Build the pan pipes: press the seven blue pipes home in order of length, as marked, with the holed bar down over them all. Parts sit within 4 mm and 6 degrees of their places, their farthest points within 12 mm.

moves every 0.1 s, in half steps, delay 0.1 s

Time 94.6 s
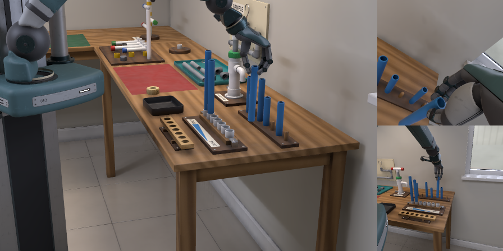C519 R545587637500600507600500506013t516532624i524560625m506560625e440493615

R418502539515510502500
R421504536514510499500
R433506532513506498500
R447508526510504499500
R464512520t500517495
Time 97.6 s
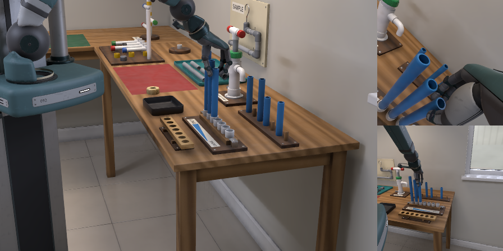C519 R519595659500600500594500535018t515529624i524562626m506563625e429487622

Rt500498500i500504500
hold
R500498500
R500490500
R498480499t501506500i500494500m500495500
R498472499
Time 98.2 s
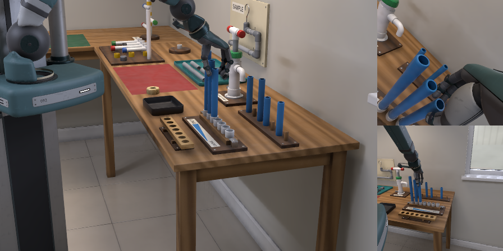C519 R519594659500600500594500535026t515526624i524567626m506567626e429486621

R500470500t500506500i500494500m500494500
R500480500t500505500i500494500m500494500
Rt500504500i500494500m500494500
R500504500t500504500i500494500m500494500
R500508500t500505500i500493500m500494500
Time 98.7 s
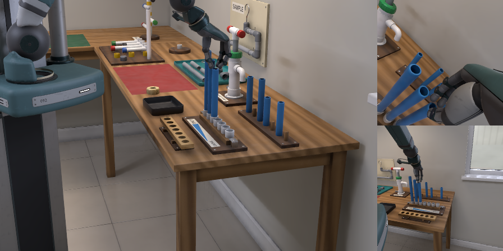C519 R519589659500600500594499535009t515534624i524558626m506559626e426485620

R500514500t500505500m500494500
R498520499t500503499i499497499m500498499
R498532499499500502500t500507497i498496498m500495497
R500544500t501508497m500494496
R498544499t501509497i499496498
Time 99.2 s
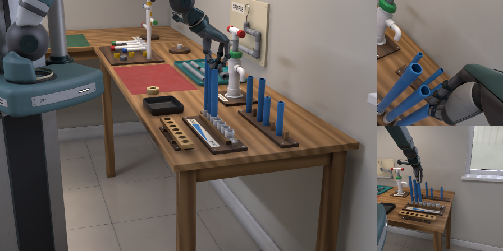C519 R519590659501600501594499535002t515537624i524552626m506557627e427485621

Rt502510497m500493496
Rt502511497i499495498m500492496
Rt502512497
R499540502t502513496i498494497m499491495
R499526502
R502506501t502514495m499490495
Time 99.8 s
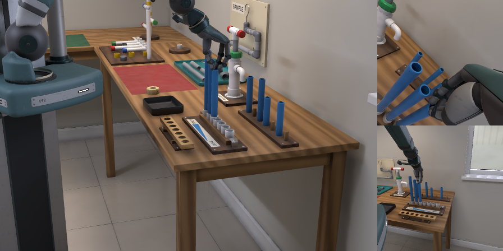C519 R519590659501600501594499534003t515537624i524552625m507558627e427486621

R511472505t502507498i499499499m500496497
R529444511t501495500i501510501m500506499
R557452526t500482502i501517501m501518501
R585482541t500481502i500518501
R599498549500498500500
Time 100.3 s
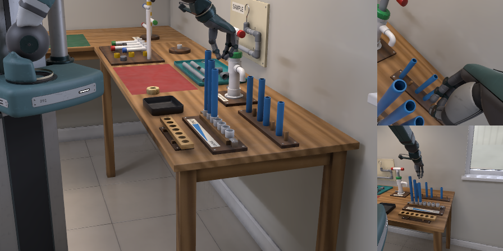C519 R526582662500600500594500535011t515535624i524560625m506562625e428486621

R597502548
R594510541
R590526534
R568554523
R541574513
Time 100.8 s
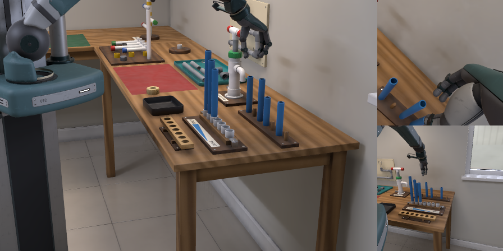C519 R552584673499600500593501536034t515522624i523571626m507571625e449503630

R518566504
R506548501
R500524500
hold
hold
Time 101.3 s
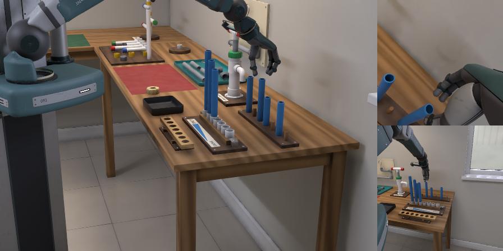C519 R558599675500600500593500536034t515522624i523571626m507571625e456513632

hold
R500508500
R500518500t500506500i500494500m500495500
R500528500
R500532500i500494500
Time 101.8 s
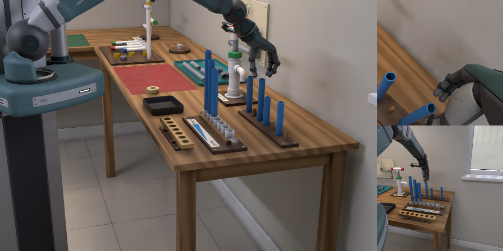C519 R558601675500600500593500536032t515523624i523570626m507570625e456514632

R500530500t500505500i500494500m500495500
R500524500t500504500i500494500m500495500
R501512498t500504500i500494500
R499504497t500502500i500494500m500495500
R498502499t500504499i500498499m499499500
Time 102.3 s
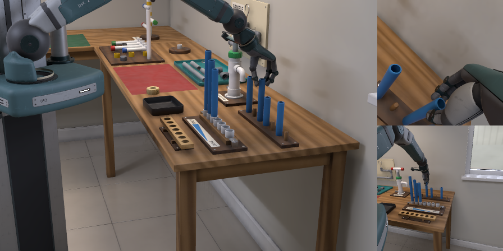C519 R558607675500600500593500536017t515530625i524561626m507563625e458517633

Rt501511497i499496498m499496498
Rt502519494i499493497m499494497
R500498500t502518494m500493497
R500486500t501518494i498490497m500492497
R500470500
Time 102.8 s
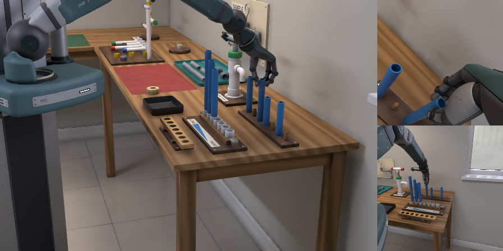C519 R558608675500600500593500536013t516533624i524560625m506562625e458517633

R498446499m500491496
R494428494
R479422480500502500500
R459430463502504501500
R441454440506514501500
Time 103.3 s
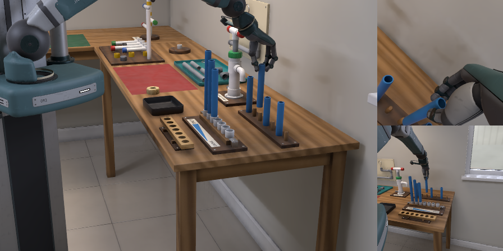C519 R556593673500600500594500535013t515532624i524559626m507562625e453508631

R432482423511524505500
R441496431511526505500
R453502447510520504500
R459504456510518504500
R456502454510520504500
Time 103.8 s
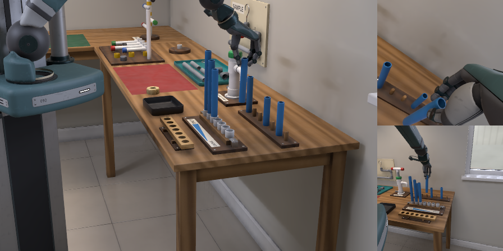C519 R540587658499600509598499518013t515532624i524559626m507562625e439493622

R439504446512522503500
R424510444512526503500
R437528457511520502500
R461544476506510501500
R485544491
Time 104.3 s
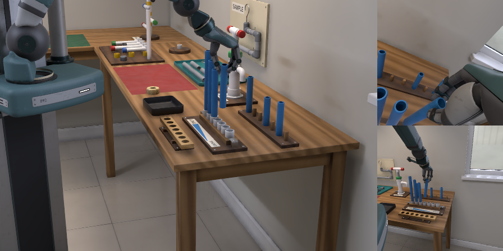C519 R524590645501598520600500497013t515532624i524559626m507562625e427485616

R495532497
R499516497
R499504497500500500500
R500500500
hold
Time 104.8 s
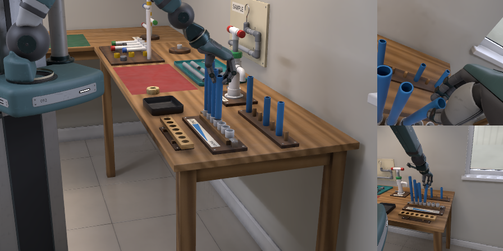C519 R522597644501598521600500496013t515532624i524559626m507562625e430486616

hold
R499504502
R500508504500498500500
R501510510496492500500
R502510513491486499500
R502508515487480499500
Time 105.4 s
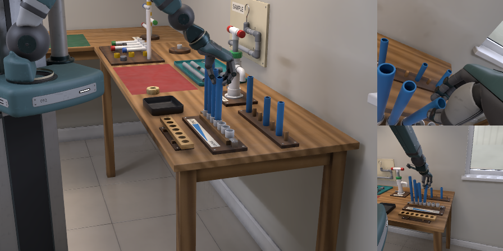C519 R522599645500598519600500498013t515532624i524559626m507562625e431487617

R500506519487476499500
R499504521485476498500
R498502518488478497500
R497502512492486498500
hold
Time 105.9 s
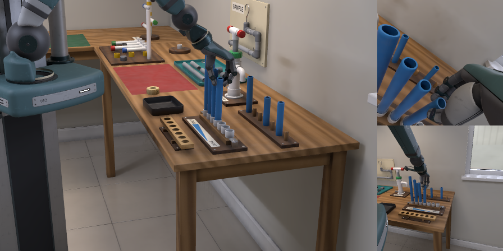C519 R522600649499600506598500519013t515532624i524559626m507562625e433488619

hold
hold
R498506503496492500500
R496510507489484498500t501513496i499493497m499493497
R497506505492488498500t500504499i500498499m500498499
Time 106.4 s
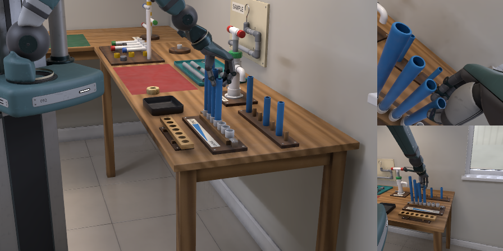C519 R522601650499600502597500525013t515532624i524559626m507562625e433488620

Rt500499500i500501500m500501500
Rt500497500i500503500m500503500
Rt500496500i499505500m500505500
hold
R500500500i500505500m500502500
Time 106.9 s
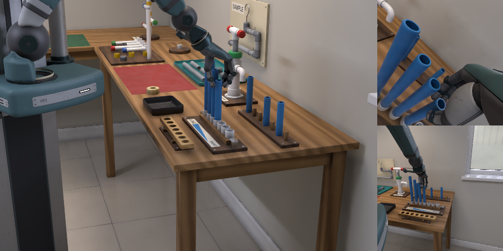C519 R521602651500600500596500529021t515528624i524563625m506566625e433489620

hold
R500498500
R500490500
R500480500t500506500i500495500m500495500
R500472500
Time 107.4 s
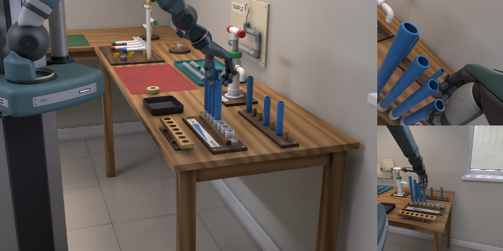C519 R521600651500600500596500529025t515527624i524567625m506567625e433488620

R501470498i500495500m500495500
R501482498t500505500i500495500m500495500
Rt500504500i500495500m500495500
R500502500t500504500i500494500m500495500
R500506500t500504500i500494500m500495500
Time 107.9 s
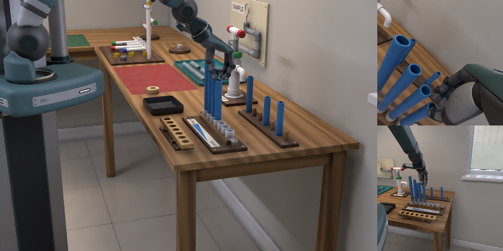C519 R522596651500600500596500529008t515535624i524559626m506559625e430487619

R500514500t500504500i500494500m500495500
R500520500t500499500i500494500m500499500
R498532499t500506498i499497499m500496498
R498544499t501508497i499497498m499495497
R498544499m499493497
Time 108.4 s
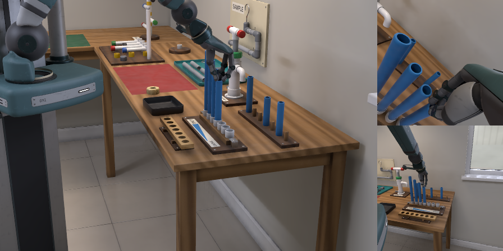C519 R522597651502600501596498529003t515538624i524552626m507558627e431487619

Rt501509497i499497498m499493496
R500542500t502510497m500492496
hold
R500540500t502512497i498495498m500491496
R500526500
R500508500t502513496i498494497
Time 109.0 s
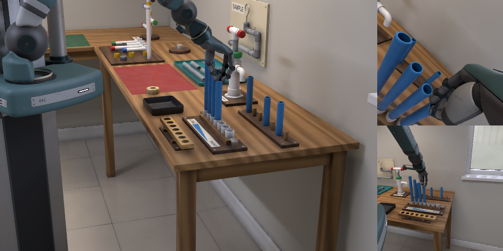C519 R522597651501600501596499529003t515539623i524554625m506559626e432488620

R503474502t502506498i499499499m500495497
R511440505t501494500i501509500m500505498
R535434519500498500500t500481502i502518501m500516501
R560456537500496500500t500480502i501516501
R568482561500492500500m500509501
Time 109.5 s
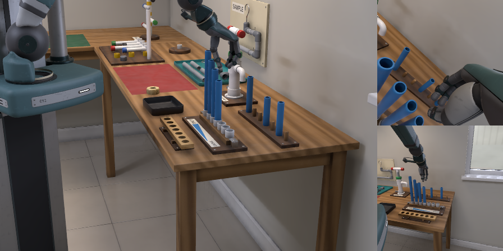C519 R527586653500600500596500530019t515531624i524565625m506565625e429486619

R559496581500490500500t500495500
R543498590501488498500
R539500597501488498500i500501500
R538500598501488498500
R537504596501488498500
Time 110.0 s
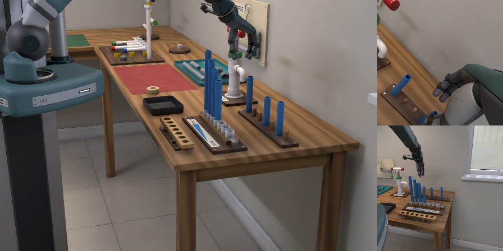C519 R542585676499600500592501539034t515522624i524571625m506571625e441496628

R533518591501490498500
R530536582501490498500
R523560559
R512574533501496498500
R505562515
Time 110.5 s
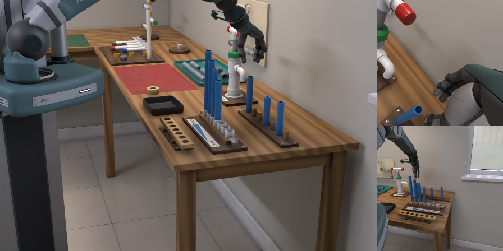C519 R550595697500600500588500547034t515522624i524571625m506571625e452512640

R501542506
R499522502
hold
hold
hold
R498508499
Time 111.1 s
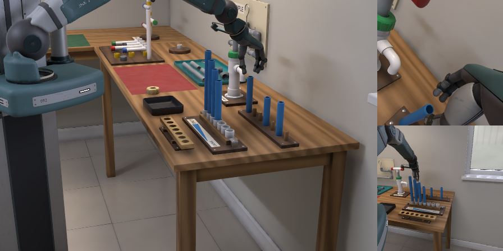C519 R551603698500600500588500548034t515522624i524571625m506571625e455518642

R498518499t500505500i500495500m500495500
R500528500
R501532498i500495500m500495500
R501530498t500504500i500495500m500494500
R498524499t500504500i500495500m500495500
